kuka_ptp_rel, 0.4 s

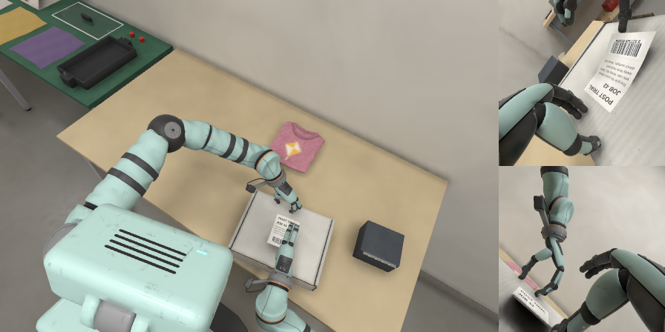R joints 31 46 -64 138 -25 -85 105, 430 -86 932, 80 18 -57, 55 14 82, 79, tips 12 -11 102, 18 81 106, 3 80 105. L joints 107 34 -113 77 -38 34 110, 539 -17 878, 4 -1 -100, -5 100 -1, 37, tips 11 -16 104, 18 -66 105, 3 -65 105. Torso joints 220. Base. Camera 104 -119 1745, 48 27 -84, 56 -82 5

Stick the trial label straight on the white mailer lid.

R: PTP_REL {A1 0.82, A2 11.75, A3 3.20, A4 2.55, A5 1.13, A6 9.25, A7 4.65}
R: GRIP(80.6)
R: SET_thumb({thumb_x 1.6, thumb_y 9.0, thumb_z 4.5})
R: SET_index({index_x 0.1, index_y 4.4, index_z -0.8})
R: SET_middle({middle_x 0.0, middle_y 2.7, middle_z 0.0})
L: PTP_REL {A1 -0.01, A2 0.06, A3 0.06, A4 -0.11, A5 0.01, A6 0.17, A7 -0.14}
L: GRIP(46.0)
L: SET_thumb({thumb_x 2.0, thumb_y 2.1, thumb_z 0.1})
